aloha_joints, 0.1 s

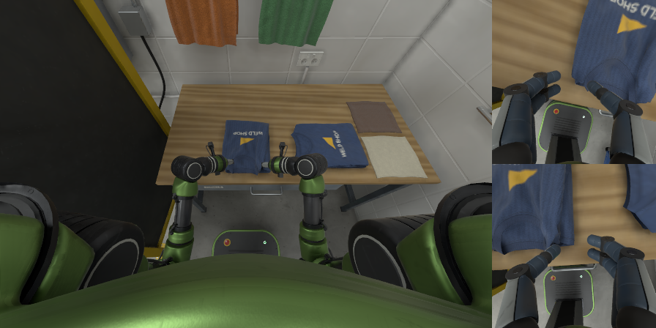R joints -5 -13 140 39 -93 98, 435 -126 907, 48 2 -88, 1 -100 -2, 40, tips 0 -29 146, 12 28 146, -12 28 147. L joints -9 -15 139 32 -84 108, 439 115 905, 48 2 -88, 17 -98 7, 39, tips 0 29 145, 12 -28 147, -12 -28 147. Torso joints 563. Base. Head 0 62. Camera 96 0 1550, 47 0 -88, 0 -100 0
[-0.165, -0.257, 2.434, 0.567, -1.463, 1.889, 0.31, 0.000, 0.029, 0.145, 0.012, -0.028, 0.147, -0.012, -0.028, 0.147, -0.082, -0.235, 2.435, 0.674, -1.625, 1.710, 0.32, 0.000, -0.029, 0.146, 0.012, 0.028, 0.146, -0.012, 0.028, 0.147, 0.563, 0.000, 0.000, 0.000, 0.001, 1.081]

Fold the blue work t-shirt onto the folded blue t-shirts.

[-0.187, -0.102, 2.303, 0.571, -1.590, 2.050, 0.32, 0.000, 0.029, 0.145, 0.012, -0.028, 0.147, -0.012, -0.028, 0.146, -0.117, -0.066, 2.293, 0.690, -1.797, 1.835, 0.32, 0.000, -0.029, 0.146, 0.012, 0.028, 0.147, -0.012, 0.029, 0.147, 0.563, 0.000, 0.000, 0.000, 0.001, 1.081]
